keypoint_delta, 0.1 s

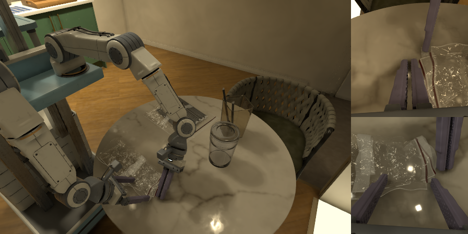R -128 645 389, 52 72 46, 65 1 -76, 80. L -50 645 369, -32 79 -53, -86 0 52, 6. Camera 1411, 0 64 77, 100 0 0

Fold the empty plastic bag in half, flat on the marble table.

R500502500497500504503500497 L499501498495500504502500498
